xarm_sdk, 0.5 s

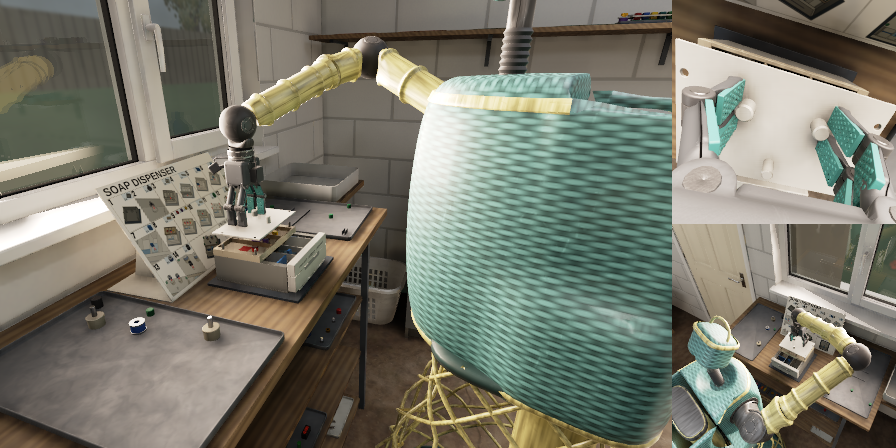R 622 99 1049, 0 -1 -100, 28 -96 1, 81. Base. Camera -110 729 1397, 54 -76 -37, -81 -58 -1
arm.set_servo_cartesian([622.4, 99.5, 1049.5, 179.6, 0.1, 16.2])
arm.set_gripper_position(616)
base.move(0.0, 0.0, 0.0)

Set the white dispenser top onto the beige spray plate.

arm.set_servo_cartesian([620.7, 104.0, 1035.2, 180.1, 0.0, 16.2])
arm.set_gripper_position(543)
